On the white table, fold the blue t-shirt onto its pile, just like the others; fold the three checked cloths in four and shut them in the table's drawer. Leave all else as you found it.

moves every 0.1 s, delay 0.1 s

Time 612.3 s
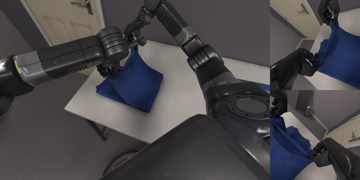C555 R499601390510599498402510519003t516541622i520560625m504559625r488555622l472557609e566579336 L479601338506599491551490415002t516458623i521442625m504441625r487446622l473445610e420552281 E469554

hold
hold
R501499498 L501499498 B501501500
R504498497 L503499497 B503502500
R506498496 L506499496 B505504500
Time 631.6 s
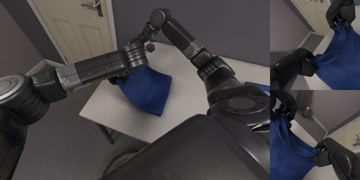C555 R505611382508600499402508519003t516543622i521560625m504561625r487556622l472558610e577586329 L487611339505600495572493431005t517459622i521438625m504439624r488443622l473441609e434562284 E469554

R516476493 L516476492499504499500e510473504
R514476493500500499500 L515477493499503498500e510473503
R509484495499500499500 L509485494e507483502
L503493497
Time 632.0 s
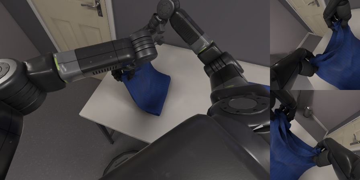C555 R511602379509600499402510519003t516543622i521560625m504561625r487556622l472558610e581582329 L494602336507600493568490428005t517459622i521438625m504439624r488443622l473441609e437551286 E469554

hold
hold
R500499499
hold
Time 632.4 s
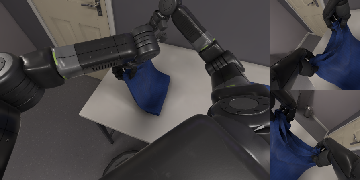C555 R512600379510599498402510519003t516543622i521560625m504561625r487556622l472558610e581581330 L495600336507599492568489428005t517459622i521438625m504439624r488443622l473441609e437549285 E469554

hold
R501498499 L500498498
hold
L499498498
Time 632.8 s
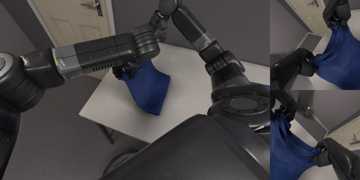C555 R512600379510599498402510519003t516543622i521560625m504561625r487556622l472558610e581581330 L495600336507599492568489428005t517459622i521438625m504439624r488443622l473441609e437549286 E469554

hold
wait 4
R500497498e502496499 L500497498e503505500
R500490498501500500500e501491498 L500490498e504514499
R500481498e500484498 L500482498e507518497
